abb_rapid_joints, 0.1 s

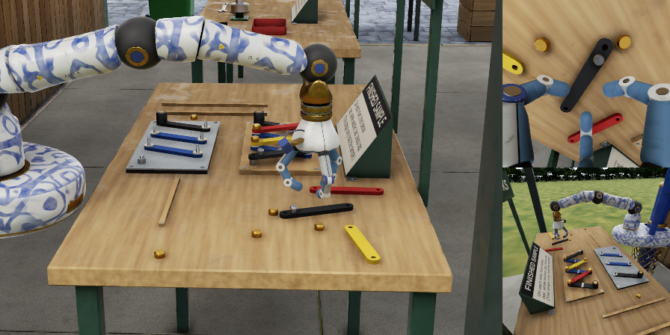R joints -6 68 23 38 -22 77 -105, 689 150 903, 0 0 -100, -58 81 0, 47, tips 0 -32 133, 27 16 133, -27 15 132. Torso joints 538. Base. Camera 1043 -1329 1491, -29 90 -34, 95 31 0
MoveAbsJ [-6.0,67.9,23.5,37.8,-22.2,76.8,-105.0], vmax, fine, tool0;
g_MoveTo 46.8;
Set_thumb [0.0,-31.8,132.8];
Set_index [27.1,15.8,132.7];
Set_middle [-26.9,15.5,132.2];
Set_torso [537.6];
Set_base [0.0,0.0,0.0];

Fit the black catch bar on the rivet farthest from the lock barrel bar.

MoveAbsJ [-6.0,68.7,23.3,38.5,-22.3,75.4,-104.8], vmax, fine, tool0;
g_MoveTo 46.9;
Set_thumb [0.0,-31.7,132.7];
Set_index [27.2,15.8,132.6];
Set_middle [-27.1,15.5,132.3];
